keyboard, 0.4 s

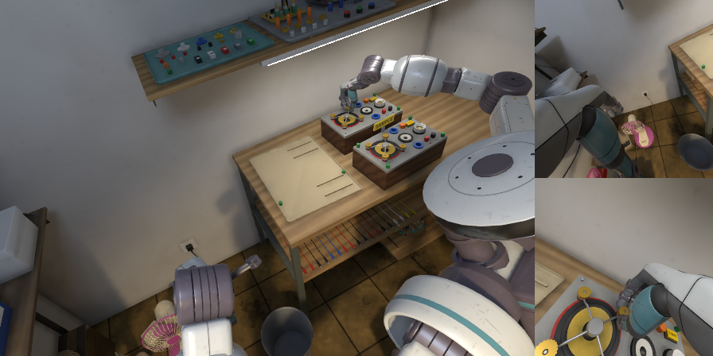R 261 804 1245, 0 100 0, -37 0 93, 12, tips 20 43 153, 34 75 154, 9 76 154. L -233 653 307, 0 100 0, 69 0 -72, 119, tips 21 14 152, 30 -130 154, 6 -130 154. Base. Camera 944, -11 69 72, 99 16 0

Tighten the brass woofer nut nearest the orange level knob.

R> w1 e1 x12 thumb -3 -13 5 index 1 6 1 middle 0 7 3
